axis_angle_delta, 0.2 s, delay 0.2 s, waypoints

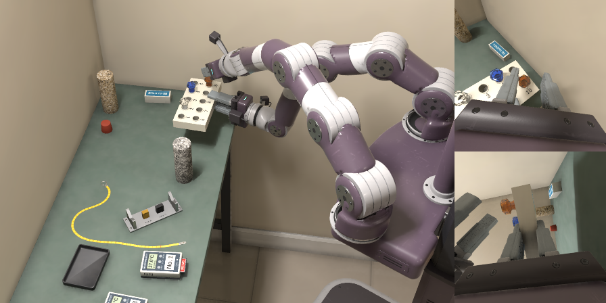R 664 -66 106, 99 13 0, 0 0 -100, 25. L 691 -103 185, 71 -30 -64, -39 -92 0, 40. Base. Camera -234 1102 1410, 41 -56 -72, -81 -58 0

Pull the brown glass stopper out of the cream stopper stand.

right position: 0.0 0.0 0.0; rotation: -0.16 0.28 0.95 0.7; gripper: 1.2
left position: 0.8 0.1 -1.4
base: 0.0 0.0 0.0
